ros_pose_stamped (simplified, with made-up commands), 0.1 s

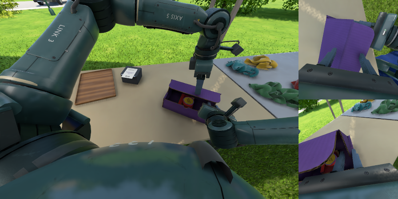R 474 -104 107, 90 -3 -44, -6 -100 -7, 22. L 475 -13 198, 2 -18 -98, -100 -6 -1, 68. Base. Head 26 49. Camera 100 34 470, 59 29 -75, 44 -90 0
right_pose: {position: {x: 0.4742, y: -0.1036, z: 0.1069}, orientation: {x: -0.848, y: 0.047, z: -0.527, w: 0.014}}
right_gripper: {position: 0.0222}
left_pose: {position: {x: 0.4748, y: -0.0126, z: 0.1985}, orientation: {x: 0.724, y: -0.684, z: 0.069, w: 0.060}}
left_gripper: {position: 0.0685}
base: {forward: 0.0000, left: 0.0000, turn_left: 0.000}
head: {pan: 0.451, tilt: 0.850}

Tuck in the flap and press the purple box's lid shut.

right_pose: {position: {x: 0.4534, y: -0.1156, z: 0.1242}, orientation: {x: -0.859, y: 0.009, z: -0.512, w: 0.020}}
right_gripper: {position: 0.0192}
left_pose: {position: {x: 0.4746, y: -0.0124, z: 0.1985}, orientation: {x: 0.724, y: -0.684, z: 0.069, w: 0.060}}
base: {forward: 0.0000, left: -0.0002, turn_left: 0.000}
